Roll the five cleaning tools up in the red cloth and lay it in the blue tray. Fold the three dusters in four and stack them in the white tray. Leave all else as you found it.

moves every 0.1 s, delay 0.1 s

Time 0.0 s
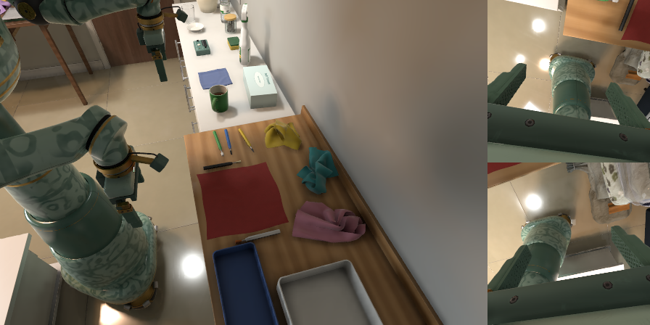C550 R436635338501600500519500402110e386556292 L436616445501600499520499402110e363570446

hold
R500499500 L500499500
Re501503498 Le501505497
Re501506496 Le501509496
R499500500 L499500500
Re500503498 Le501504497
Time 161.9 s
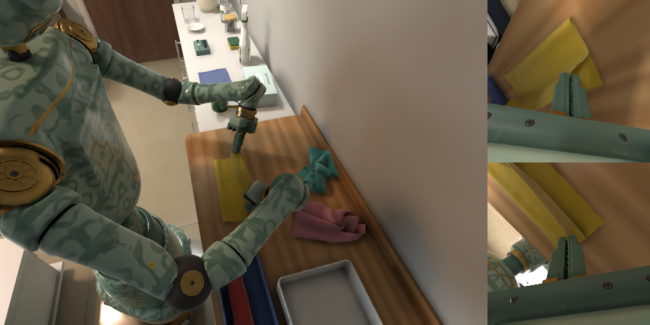C550 R498677360459585534575552460002e470627291 L488677415476585454555552566002e433645456

R482480496504495494500 L482480496499505493500
R479480496506495493500e489501477 L479481495498506491500e486501520
R478481495507494491500 L477481495498506490500e483502519
R477482495507493490500 L475481495498507489500
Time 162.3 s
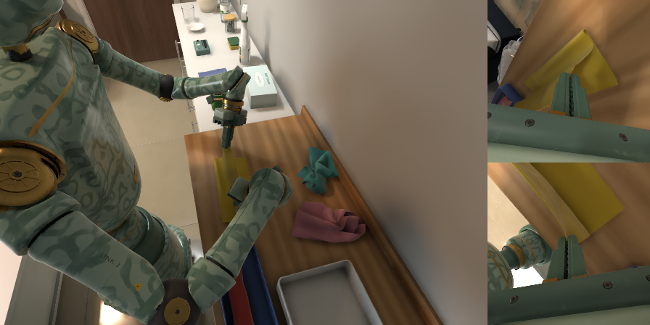C550 R490669358466587537584546470002e466626281 L480669413484587453566545560002e427646464

R476483495506493490500 L476482495498507489500
R477486495506493491500 L477487495497507489500
R479491496506493491500 L479492496497507489500
R481498496505495492500 L481498496498506491500
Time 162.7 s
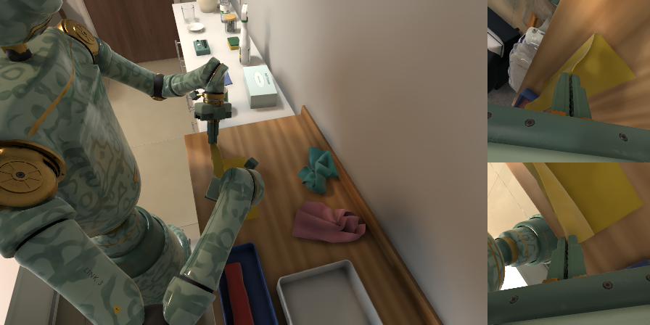C550 R479662356477588542593532484002e458626269 L469662411496587451580532550002e416650469

R483503496504496494500 L482503496499504493500
R487507497504496495500 L486507496499503494500
R491509499503497496500 L491509498499503495500
R498509500500500500500 L498509500500501499500e493508492
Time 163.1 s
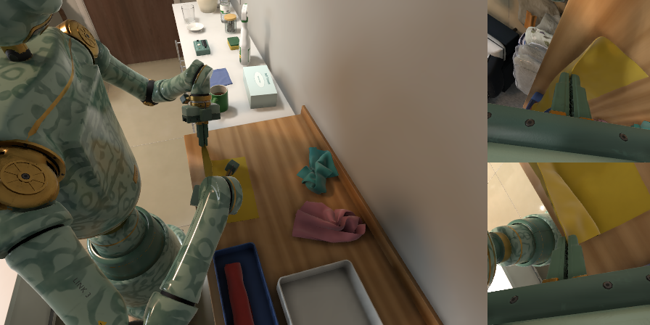C550 R473665354482587546596525491002e453628264 L463665410502586450585525546002e407655467

R505509501498502503500 L505509501501498504500e503502495
R510509502497503505500 L511509502502497506500e509498497
R514509503497504505500 L513509503502497506500
R514510503495504507500 L514510503501495508500
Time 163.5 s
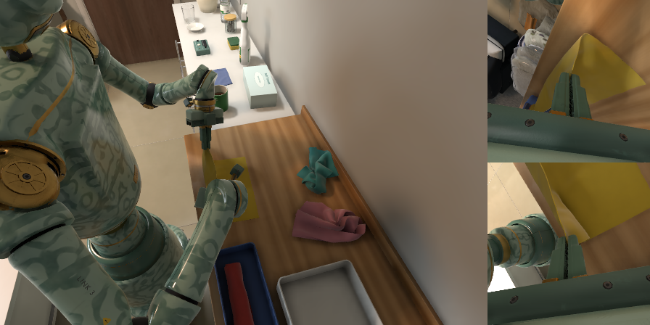C550 R476668355478587544594530487002e454629266 L466668410497587451582530548002e409656466

R514511503494505508500 L515511504501494510500
R517512503494506509500 L516511504502494510500
R517512503494506509500 L517512503502494510500
R517512504494506509500 L517512503502494510500
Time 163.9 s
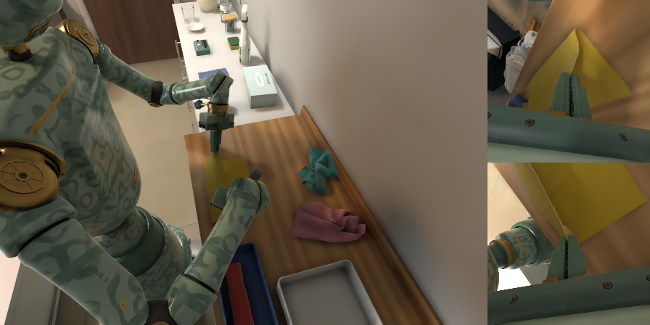C550 R483674356470587539588541477002e459630273 L473673412488587453573540556002e416653465

R517512504494507509500 L517512504502494510500
R517512504494506508500 L517512504502494510500
R517512503495505507500 L517512504502494509500
R517512503495505507500 L517511504502495508500
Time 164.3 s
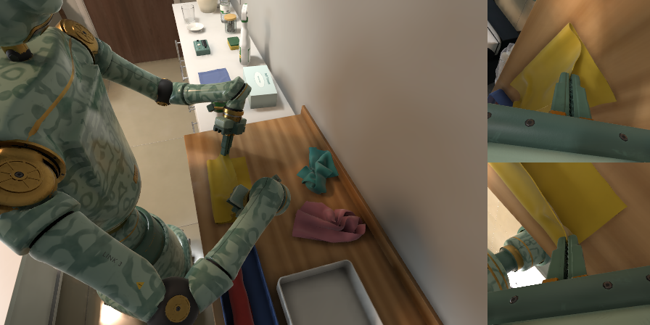C550 R491679358461585535579550465002e465630283 L481679413478586453560550563002e424649461

R517511504495505506500 L517511504502495508500
R515510504495505506500 L515510504501495508500
R513508503496504506500 L513508503501495507500
R511507502497503504500 L512506503501497504500
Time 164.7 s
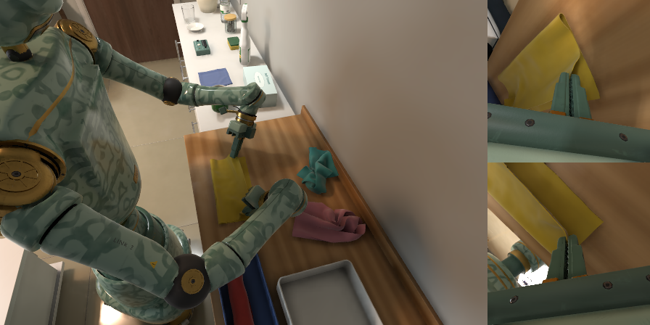C550 R498684360454583532570556456002e470629293 L488684415470583453548556568002e432645456

R510506502 L511506502
R508505502 L509505502e506498489
R507503501 L507503502
R504501501
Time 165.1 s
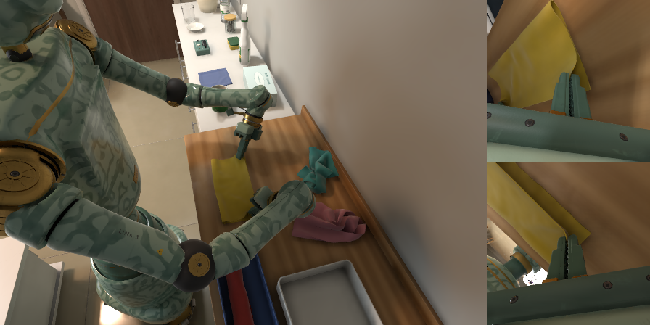C550 R502687360453582531568557454002e472629300 L492687416469582452546557568002e437642452

R501500500 L501500500
hold
hold
R500501499 L499501500
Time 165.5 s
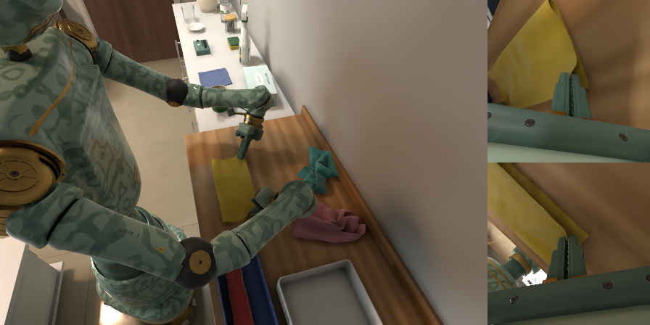C550 R503687361453582531568557454002e472629301 L493687416469583453546556569002e438642451

R501502499500500500510 L499502501500500500510
R501501500500500500507 L500501501500500500506
R501500500500500500512 L501500501500500500503
R501499499 L501499501
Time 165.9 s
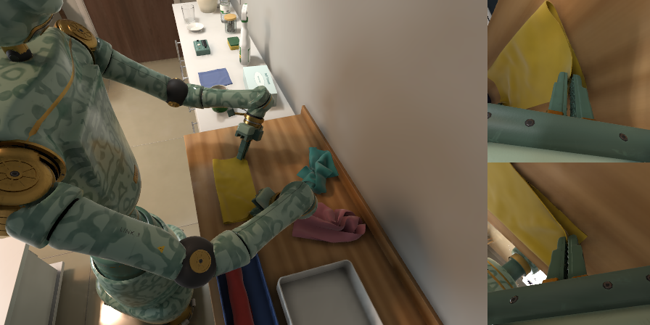C550 R504688360453582531568557454014e472629301 L493688416469583453546556569013e438642450

R501499499 L501499502
R503499498 L502499504
R506498497500500500503 L504498505500500500504
R509498496 L506498507
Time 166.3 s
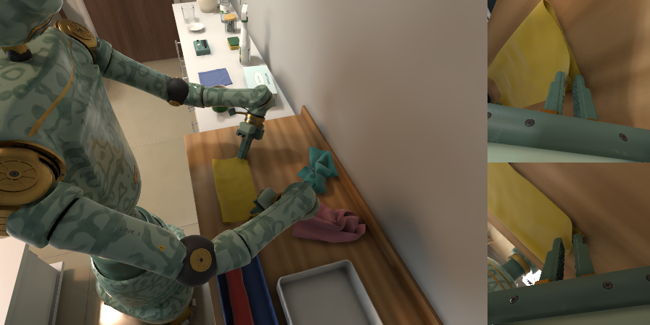C550 R505688360453582531568557454017e472629302 L494687418469582453546557569017e439641450

R510498495 L507498509
R508498493 L506497510
R507496492499501499508 L504496510501499500505
R506492490497505496500 L501494510505494499500
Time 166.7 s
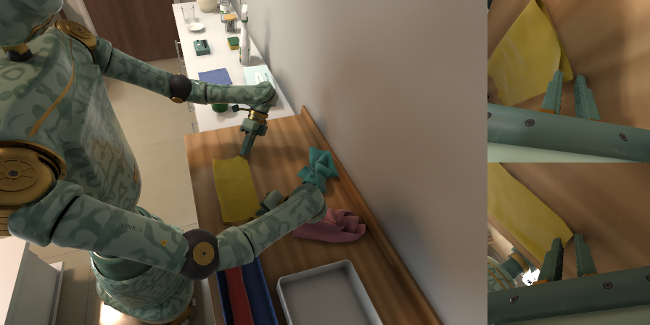C550 R509687357453582531568557454025e474627304 L497686422469582453546557569022e441638450

R503488488495509492508 L500491511509489498504
R500481486494511491500 L499485512511487498500
R499474484494511491507 L498480512511487498504
R498469482494511491500 L498477513510487498500
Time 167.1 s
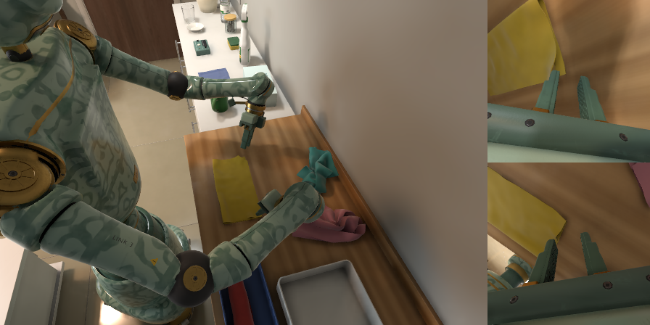C550 R510680351467589530567545440040e472625293 L497681427478589460535545582030e438639456

R496468482495511492500 L498476513509488498500
R497479488497507496500 L498484508506493499500
hold
R500499500
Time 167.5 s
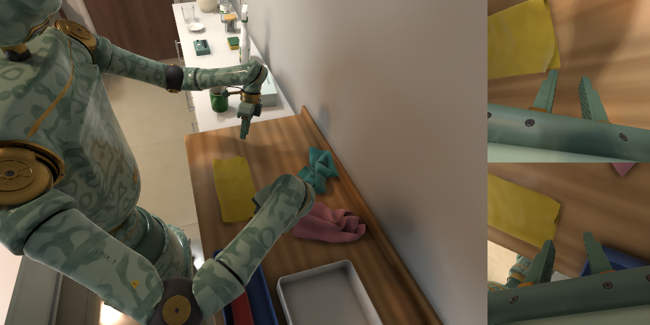C550 R509670345480594528562534429040e469619279 L496673431486594468523535591030e435637465

hold
R498499503500500500500 L499498500500499500500
R491500516498504499500 L499496502502492501500
R483501531495508498500 L500494505504485501503
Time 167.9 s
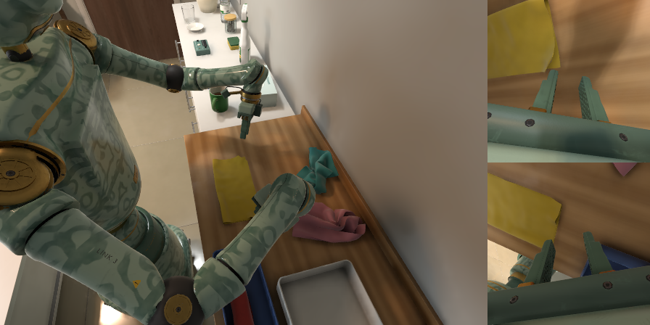C550 R508670348480594527560533427040e470619280 L497673431486594468518534592030e435637465

R480502537494509497500e506505518 L499493506505483501500
R481502536494509497500 L499493506505483501500
R482503533494510497500 L499493505505483501500
R484503530494510497503 L499492505505482501500
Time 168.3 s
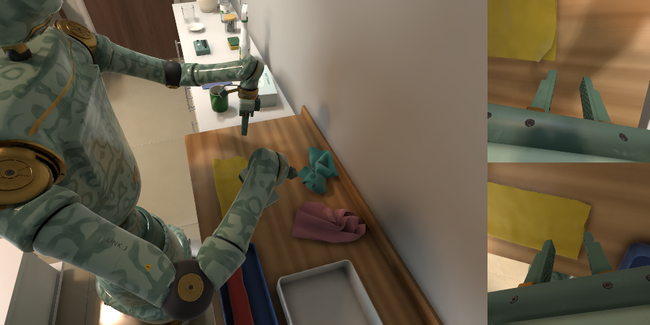C550 R500671362487597521552525418040e472620287 L497670433492596472496528596033e434636469

R485504528494509498500 L499492505505482501500
R486505526494509498500 L499493505504483501500
R487506523494510497500 L499493506504483502500e499496506
R489506521495510497500 L499493506505483502503
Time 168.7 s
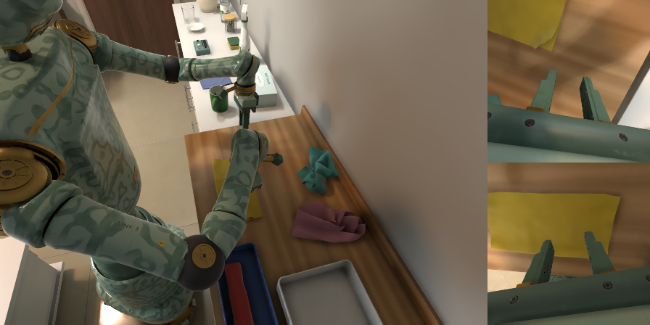C550 R494673374493599513539514409043e476620297 L496667436497597477469521593033e432634473

R491506518495509497500 L499493505505483501500
R492507515494509497500 L498492505505483501500
R493507512494510498500 L498492506505483501500
R495507509495509498500 L498493506505483501500
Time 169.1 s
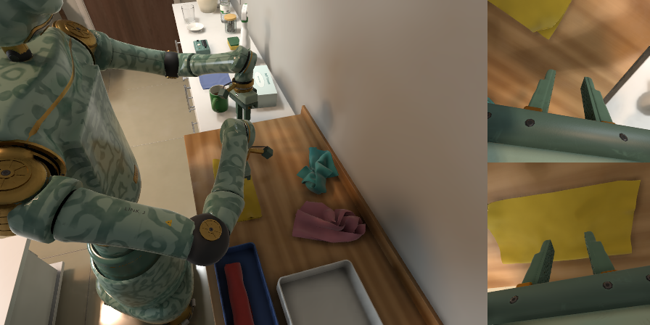C550 R490677382498600504526505403043e478619308 L496664438500599485445513583036e432631476

R496509507497505498500 L498493506505483502500
R497511506 L499492506505482502503
R497514505500500500500 L498492505505482501500
R498516505 L498493506505483501500
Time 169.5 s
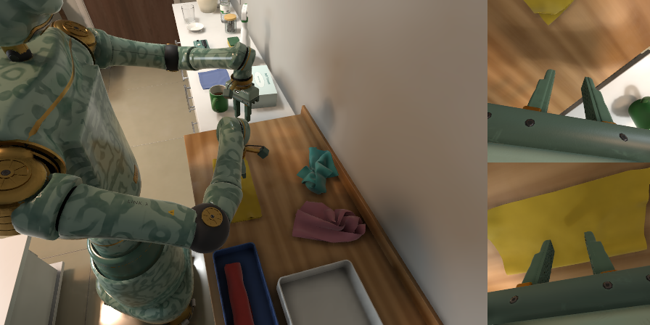C550 R489682385500600500519500402043e477621315 L495661441501600493422505563039e433625480

R498517503 L498493506505483501500
R498516502 L498493505505484502500
R499510501 L499495503503490501500e503495500
hold
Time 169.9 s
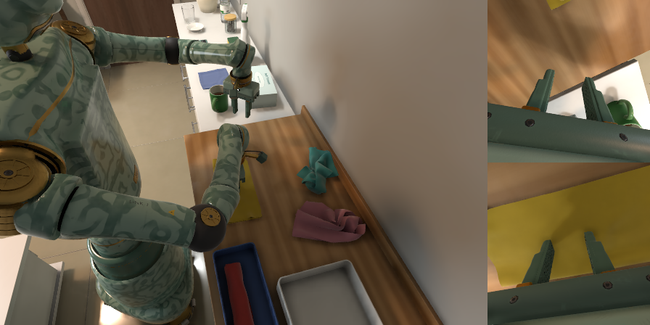C550 R488689387500600500519500402043e476624316 L495658443500600500411501545039e435620481

hold
hold
hold
R500503500
R499506500
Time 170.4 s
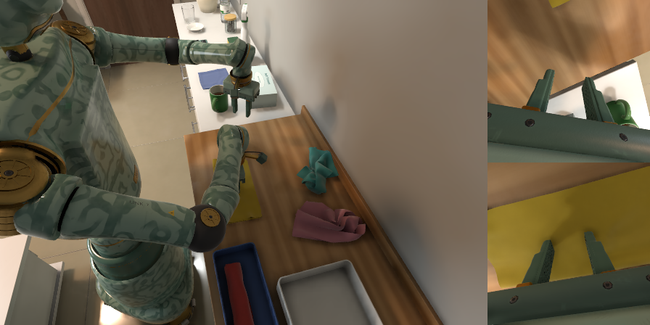C550 R489689387500600500519500402043e475625316 L495658443500600500410500544039e435621481

R499505500
R499504499
R499503499
R499503499500500500494
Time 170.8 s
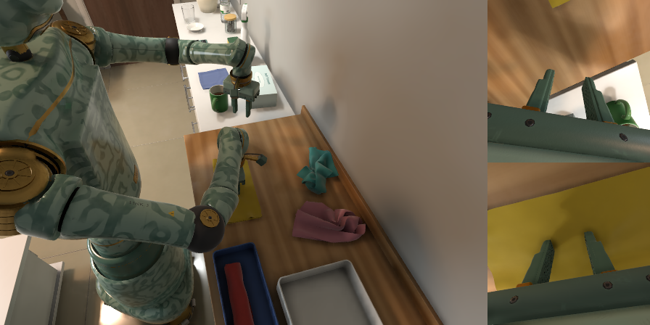C550 R489691387500600500519500402043e475626316 L495658443500600500410501545039e435621481

R500504500
hold
R499503499
R499503499500500500494
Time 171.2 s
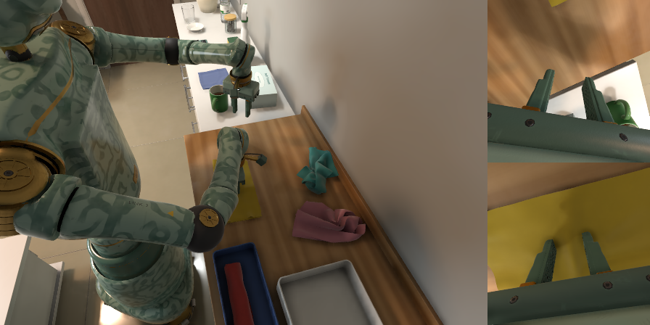C550 R489691387500600500519500402037e475626317 L494658443501600500410501545039e435621481

hold
R500503499500500500493
hold
R500503500500500500493
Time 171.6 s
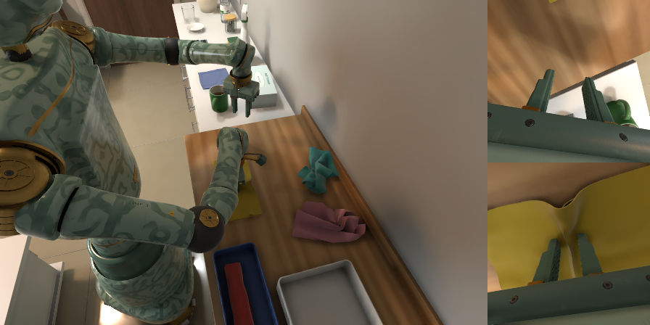C550 R489691387500600500519500402025e475626316 L494658443501600500410501545039e435621481

hold
R499503499500500500494
hold
R500503499500500501495
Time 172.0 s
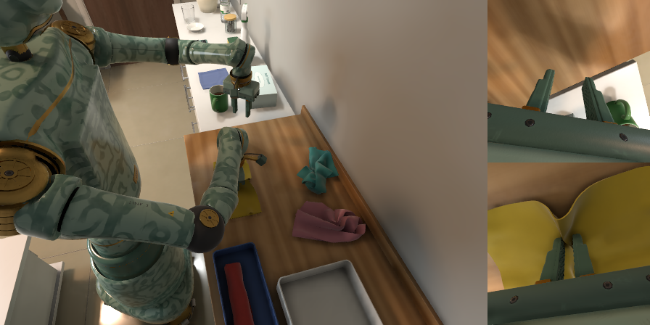C550 R489691387501600500519500402013e475626316 L495658443500600500410501545039e435621481

hold
R500503499500500500495
hold
hold
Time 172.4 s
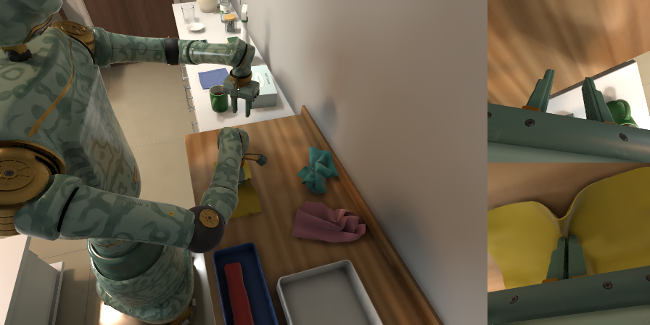C550 R489691387500600501520501402002e475626316 L494658443501600500410501545039e435621481

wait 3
R500497499
R499494499499501500500
R499491499
R499488499 L499499500
R500486500
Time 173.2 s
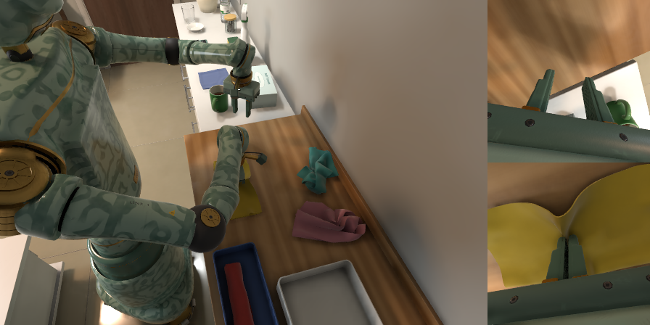C550 R488689386500600500519500402002e475625316 L495658443500600500410501545039e435621481

R500485500
R500484500
R500482500
R499482500
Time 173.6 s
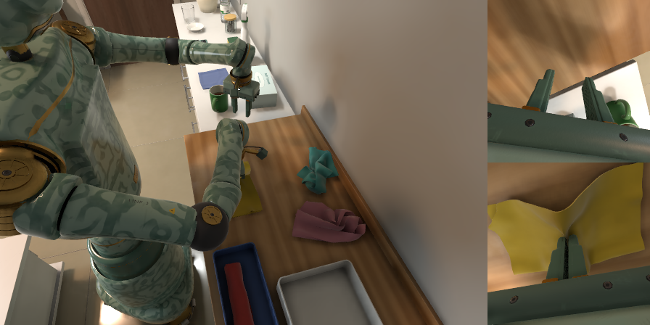C550 R489682386500600500519500402002e477621315 L495658443500600500410501545039e435621481

R500481500
R500480500
R500480500
R499487500
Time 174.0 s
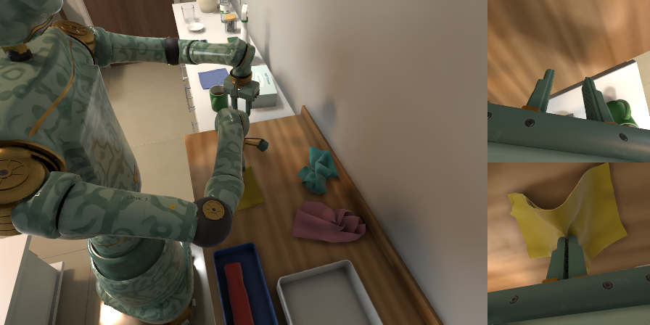C550 R489674386500600500519500402002e479616315 L495658443500600500410501545039e435621481

hold
hold
hold
hold
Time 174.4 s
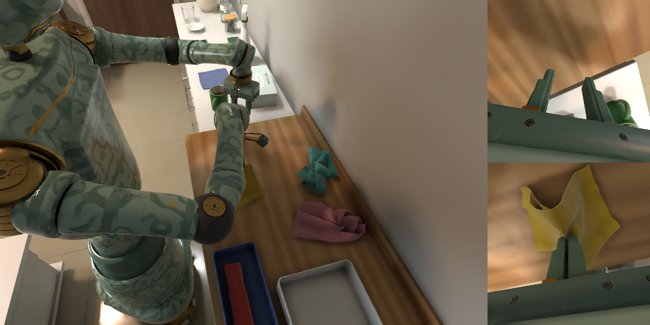C550 R488671386500600500519500402002e480613315 L495658443500600500410501545039e435621481

R500498499 L499499500499499500500
R500493499 L499498500496494500500
R500488499 L499496501493488501500
R500486498 L498495501492486501500
R500486498499501500500 L498495501492486500500
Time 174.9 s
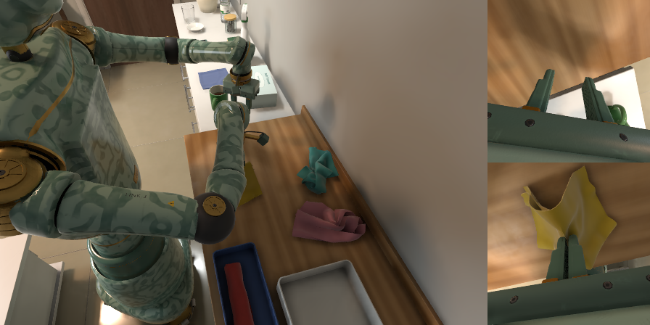C550 R489668386500600500519500402002e480612315 L494657444500600494407502536039e434620482

R500485498 L498495501492486500500
R500485499 L499495501492486501500
R500485499 L499496501491485501500
R500486498 L499496501491485501500
